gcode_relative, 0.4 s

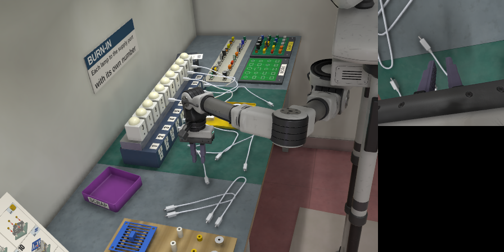R 645 214 69, -1 17 -99, 100 6 0, 20. Base. Camera 209 1192 926, 35 -75 -56, -93 -34 -13

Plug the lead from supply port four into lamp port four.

G91 G1 X-29.3 Y36.5 Z-6.2 A0.0 B0.2 C16.8 S19.8
